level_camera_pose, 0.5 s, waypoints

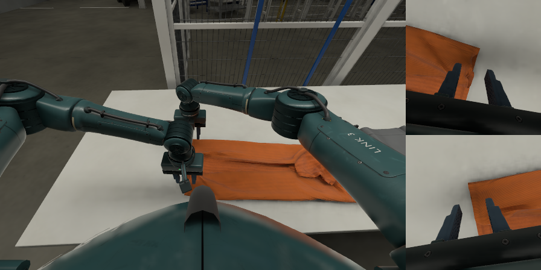R -46 477 424, -1 100 0, 100 1 -1, 41. L -55 477 234, -1 100 0, -100 -1 5, 41. Base. Head 0 48. Camera 1342, 0 74 67, 100 0 0
R489619356499600500600501499041 L486619308499600500400499505041 B500500500 E500500

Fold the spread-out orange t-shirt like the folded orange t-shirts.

R490630356499600500600501496041 L488630309500600500400500505041
